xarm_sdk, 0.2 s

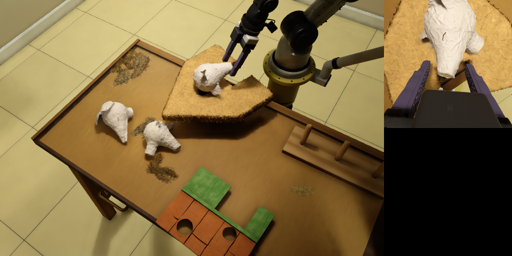R 167 -142 178, 29 -24 -93, -63 -78 0, 56. Camera 872 216 983, -45 -33 -83, -56 83 -3
arm.set_servo_cartesian([166.7, -142.5, 178.0, 179.8, -22.0, -39.1])
arm.set_gripper_position(595)

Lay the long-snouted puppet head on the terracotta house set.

arm.set_servo_cartesian([165.9, -147.5, 213.0, 179.8, -21.9, -39.8])
